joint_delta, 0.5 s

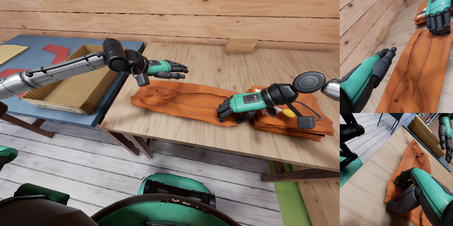R joints 95 69 -98 116 113 -53 -56, 421 -160 817, 0 2 -100, 1 100 2, 46, tips 15 16 124, 21 77 125, 4 77 125, -13 77 122, -28 79 110. L joints 79 65 -73 124 68 -47 17, 497 109 885, 13 -12 -98, -70 70 -18, 29, tips 55 -104 75, 27 -143 97, 5 -153 101, -18 -145 97, -40 -123 85. Torso joints 186. Base. Head 11 46. Camera 161 16 1218, 53 14 -84, 20 -98 -4

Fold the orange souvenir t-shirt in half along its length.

R500498499499499499501501t500501500i499500500m500501500r500500500l500500500 L500500500500499501501558t477605549i494534526m499543523r505531522l509514514 B500500500
